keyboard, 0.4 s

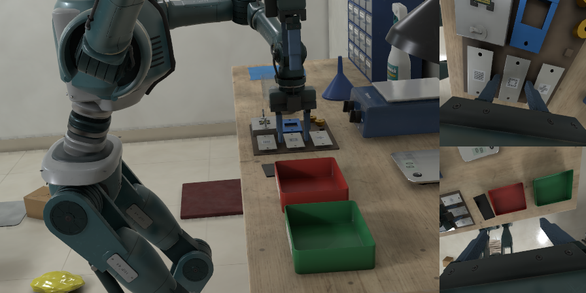R 115 255 1161, 0 100 0, 0 0 -100, 110. L 143 526 1474, 0 100 -1, 100 0 0, 53. Base. Camera 549, -3 34 94, 100 8 0

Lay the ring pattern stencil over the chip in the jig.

L> x12
